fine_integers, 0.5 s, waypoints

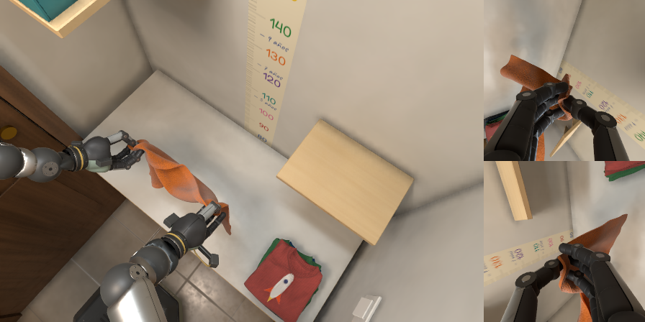R 649 -141 401, 77 0 -64, -63 5 -77, 0, tips 0 -5 143, 23 1 144, 0 13 147, -23 2 144. L 647 153 381, 73 -18 -66, 68 27 68, 3, tips 0 8 142, 23 -3 144, 0 -13 147, -23 -5 145. Base. Camera 560 -288 1176, 28 21 -94, 62 -79 1
64912,-14124,40099,-16482,17328,-7823,6,0,-497,14314,2303,118,14364,0,1278,14706,-2303,238,14414,64671,15309,38063,14852,18039,4580,321,0,764,14229,2303,-346,14366,0,-1327,14714,-2303,-496,14471,0,0,0

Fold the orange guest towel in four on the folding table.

65436,-16269,46459,-16704,17221,-8249,0,0,500,13823,2303,135,14309,0,65,14292,-2303,256,14403,64389,10741,32290,12162,18614,1463,0,0,-90,13825,2303,-268,14330,0,-132,14318,-2303,-259,14366,10,10,2
